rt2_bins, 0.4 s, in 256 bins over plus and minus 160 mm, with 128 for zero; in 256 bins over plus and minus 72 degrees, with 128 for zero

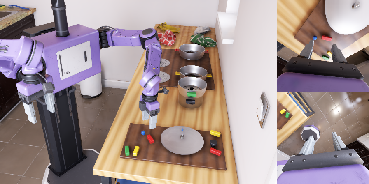R 483 -399 358, 0 0 -100, 8 -100 0, 60. L 565 48 108, 0 0 -100, 92 -40 0, 60. Base. Camera 1181 -736 871, -56 64 -52, 75 66 0

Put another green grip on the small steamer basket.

0 128 128 128 128 128 128 91 123 58 108 128 128 106 91 128 128 128
